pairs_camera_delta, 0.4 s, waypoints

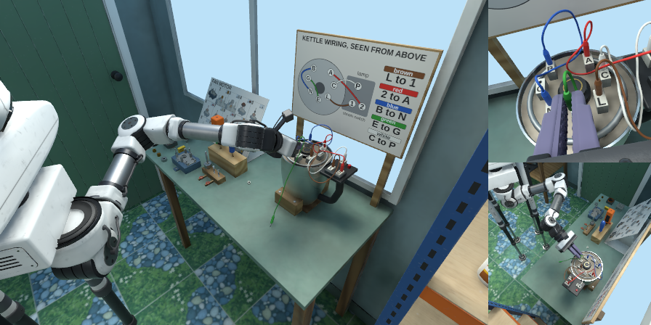R 166 -56 833, 68 4 74, 66 43 -62, 7. Base. Camera 726, -5 -80 -60

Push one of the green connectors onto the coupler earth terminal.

position x=+7 y=-4 z=+4 rotation rx=-0.4 ry=-0.1 rz=+0.4 grip=-7
